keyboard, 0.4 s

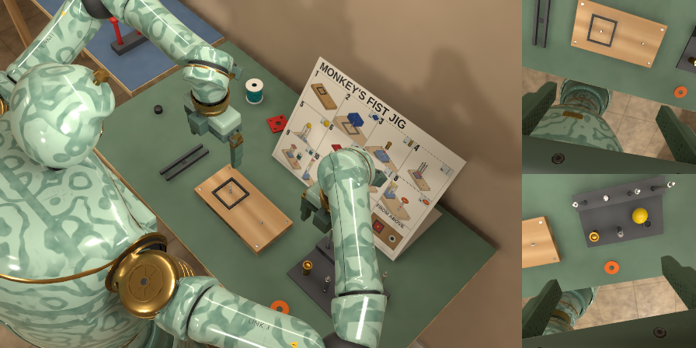R 136 911 483, -2 100 0, 70 1 -71, 110. L -86 851 653, 0 100 0, 71 0 -71, 110. Base. Camera 1158, 0 83 56, 100 -1 0

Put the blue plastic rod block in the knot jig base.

B 33 -32 -1.6
